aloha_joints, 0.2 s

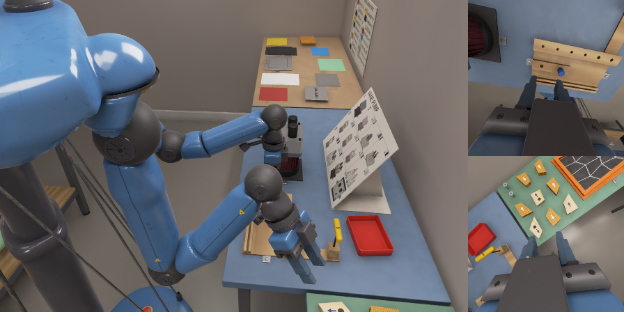R joints 36 -3 146 -19 -114 23, 317 -468 1032, 20 -51 -84, -94 -33 -2, 41. L joints -37 38 76 0 -113 -7, 524 -123 952, 1 0 -100, -70 -71 0, 38. Torso joints 685. Base. Camera -71 -723 1650, 48 65 -59, 79 -61 -3
[-0.653, 0.655, 1.322, -0.002, -1.967, -0.130, 0.40, 0.623, -0.049, 2.556, -0.335, -1.985, 0.403, 0.43, 0.685, 0.000, 0.000, 0.000]

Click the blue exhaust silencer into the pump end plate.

[-0.710, 0.621, 1.284, 0.000, -1.905, -0.071, 0.40, 0.623, -0.049, 2.556, -0.335, -1.985, 0.404, 0.43, 0.685, 0.000, 0.000, 0.000]
